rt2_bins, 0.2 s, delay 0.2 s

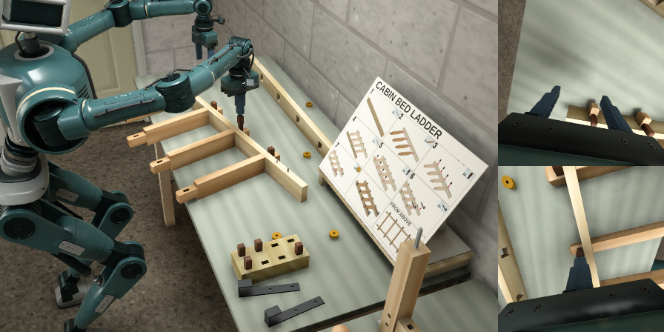R 583 -107 123, 0 0 -100, -97 -23 0, 0. L 585 292 114, -4 -1 -100, 23 -97 0, 75. Base. Camera 122 -1430 964, 28 75 -60, 94 -35 0

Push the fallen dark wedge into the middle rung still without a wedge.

0 128 128 119 128 128 128 254 128 128 128 128 128 128 81 128 128 128
